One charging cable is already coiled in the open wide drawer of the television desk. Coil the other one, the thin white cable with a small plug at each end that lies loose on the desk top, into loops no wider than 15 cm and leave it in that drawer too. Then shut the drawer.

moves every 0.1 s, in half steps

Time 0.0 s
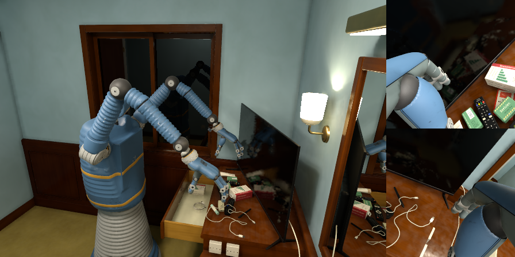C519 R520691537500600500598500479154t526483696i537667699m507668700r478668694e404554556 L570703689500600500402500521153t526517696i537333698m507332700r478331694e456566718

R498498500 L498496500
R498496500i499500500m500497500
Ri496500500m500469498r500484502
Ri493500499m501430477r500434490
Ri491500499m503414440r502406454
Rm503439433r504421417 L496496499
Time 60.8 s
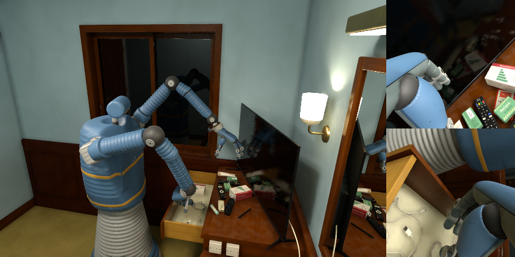C519 R493761610544575549418511557040t526542698i541608700m511607699r482565607e447609536 L570703689500600500402500521153t526517696i537333698m507332700r478331694e456566718

R495502503507540513500
R495502503507542515500e494522466
R493502504510542516500e497520476
R495502505510540516500
R495504505510540516500
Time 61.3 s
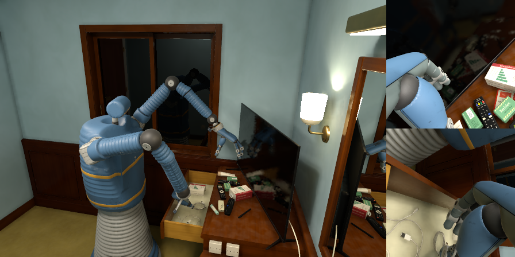C519 R493762610549579538440499580040t526542698i541608700m511607699r482565607e444611529 L570703689500600500402500521153t526517696i537333698m507332700r478331694e456566718

R497504505510540516500
R495504503508540519500
R497502503511538520500
R497502505511538520500
R499502504511538520500
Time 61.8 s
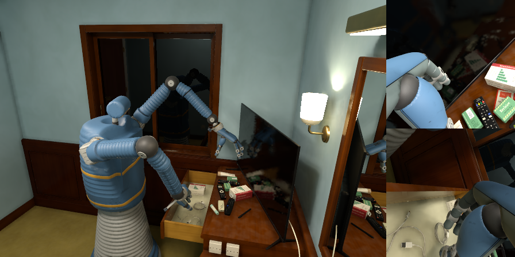C519 R493764611547584528468486594040t526542698i541608700m511607699r482565607e441617518 L570703689500600500402500521153t526517696i537333698m507332700r478331694e456566718

R499504504509538521500
R499504504509536523500
R499504504509536523500
R499504504509536523500
R499506504509536523500
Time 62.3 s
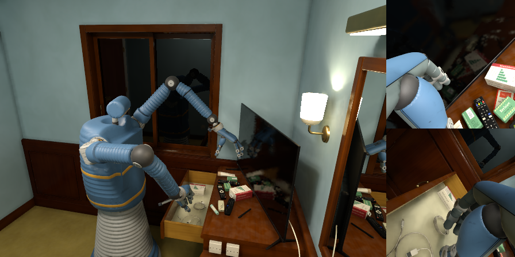C519 R492766611539590521496479598040t526542698i541608700m511607699r482565607e437625509 L570703689500600500402500521153t526517696i537333698m507332700r478331694e456566718

R499506506509536523500e489544472
R499508506507536523500e510516506
R499510506505536523500e530486542
R499516506503536522500e541468564
R500522508501536522500
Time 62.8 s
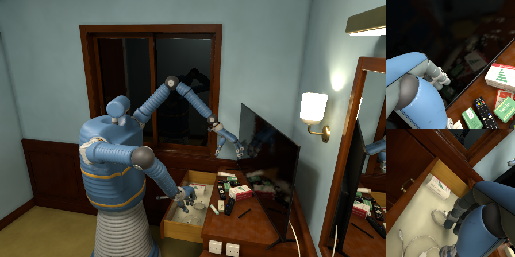C519 R492769612525596516531476592040t526542698i541608700m511607699r482565607e439626511 L570703689500600500402500521153t526517696i537333698m507332700r478331694e456566718

R501526506497536521500
R501528506495538522500
R501530506492538520500
R501532506492536520500
R501532506492534518500
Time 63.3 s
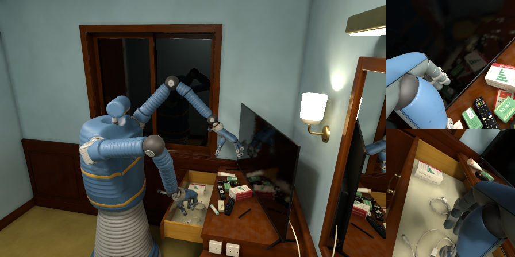C519 R492776613511599509560487579040t526542698i541608700m511607699r482565607e449619532 L570703689500600500402500521153t526517696i537333698m507332700r478331694e456566718

R503530503491532514500e538484610
R503526503490528510500e533486609
R501522504492524508500e527490599
R498516502491518506500e518496578
R498512502493516506500e513502558
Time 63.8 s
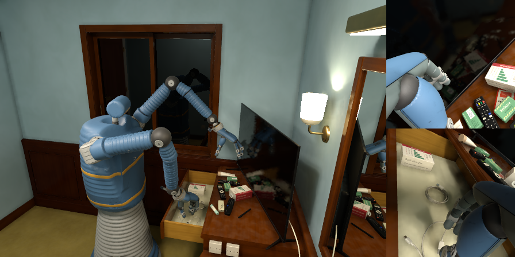C519 R492783613502600502576497564040t526542698i541608700m511607699r482565607e455616552 L570703690500600500402500521153t526517696i537333698m507332700r478331694e456566718

R498506500e509502539
hold
hold
hold
hold
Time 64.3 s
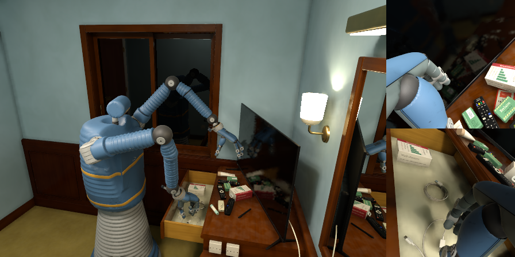C519 R492784613500600500579500561040t526542698i541608700m511607699r482565607e455615558 L570703689500600500402500521153t526517696i537333698m507332700r478331694e456566718

R500512502
R501528506500502500500
R502542508
R501548506
R501544504
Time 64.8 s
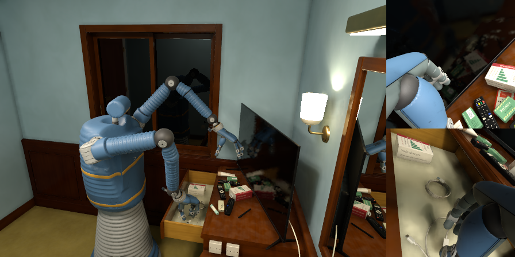C519 R493791615500600500580500561040t526542698i541608700m511607699r482565607e458621559 L570703690500600500402500521153t526517696i537333698m507332700r478331694e456566718

R498540500
R498530500
R498522498
hold
R498508498
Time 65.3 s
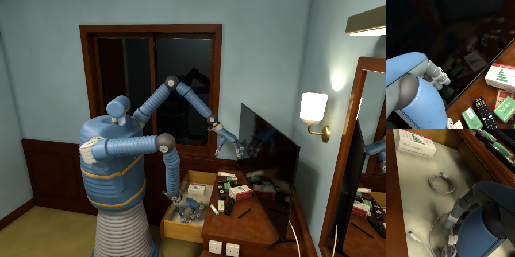C519 R493797615500600500580500561040t526541698i541608700m511607699r482565607e459627559 L570703689500600500402500521153t526517696i537333698m507332700r478331694e456566718

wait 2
R498504498
hold
R496502499i501501500
Rt500502500
hold
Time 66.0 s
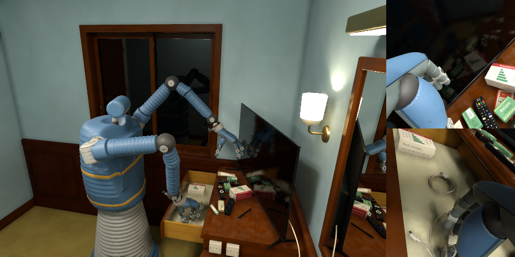C519 R493797615500600500580500561040t526541698i542608700m511607699r482565607e459627559 L570703689500600500402500521153t526517696i537333698m507332700r478331694e456566718

hold
R497502488502484498500t500493500i500510500m500509500
R497502478502468498500t500482499i500521499m500517500
R499502467502456500500t500469499i500531498m500524500
R498502466502454500500t499466498i499532498m500520500
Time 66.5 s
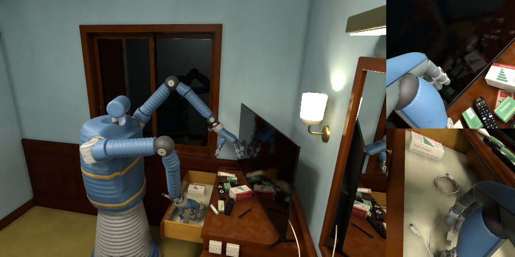C519 R493797613500600500572500570063t527532698i542621699m511620699r482565607e458630550 L570703690500600500402500521153t526517696i537333698m507332700r478331694e456566718

R498502466502456500500t500473498m500516500
R497500470502458500500t500488499i499504501m501513501
R497502478500456500500t500494500m501505501
R498500484500454500500t500523502i500484502m500489500r500500497e425642351
R497502488500450500500t502545499i499476500m500477497r500500495e424654376
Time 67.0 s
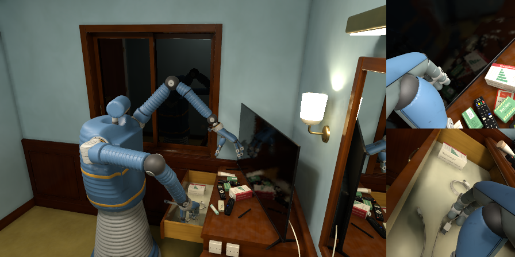C519 R494797608501600499540500592106t527506697i541641699m511635699r482565606e448645520 L570703689500600500402500521153t526517696i537333698m507332700r478331694e456566718

R495502489500450502500t503556494i499471499m500473495e435648412
R495504489502448502500t499490500i501502500m500511501r500500502e454628453
R496502491502436500500i502513500 L498496498
R495502495502422500500i502520500
R494502501500408500500t500487500i501513500
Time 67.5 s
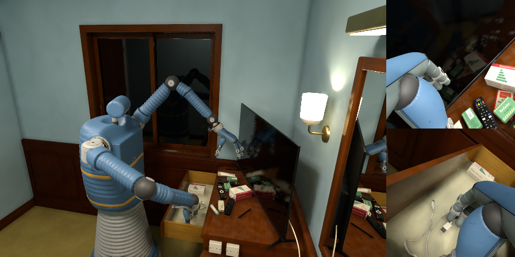C519 R493797606500600500494500600091t527518698i542636699m511634699r482565606e439669510 L570703689500600500402500522153t526517696i537333698m507332700r478331694e456566718

R498502500500394500500t499493500i500502501
R498502502498382500500i500496501 L498498500
R498502502498374500500t497498500i500494500m501501501
R498502502498372500500 L498496498
R498502500498372498500t497501500i500496500
